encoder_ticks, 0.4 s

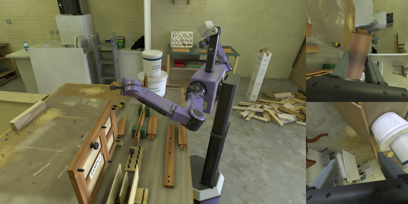R joints 134 112 97 98 59 133 122, 334 -572 359, 60 31 -74, -18 95 25, 94. L joints 90 114 113 103 124 71 2, 438 492 392, 78 -52 -35, 6 -48 87, 39. Torso joints 786. Base. Camera -209 1252 866, 43 -75 -51, -87 -50 0
3570,3323,3148,3161,2718,3557,3438,94,3073,3344,3338,3225,3457,2856,2073,39,786,0,0,2048

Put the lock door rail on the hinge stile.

3570,3324,3148,3162,2718,3556,3438,94,3073,3344,3338,3226,3457,2856,2073,29,786,0,0,2076
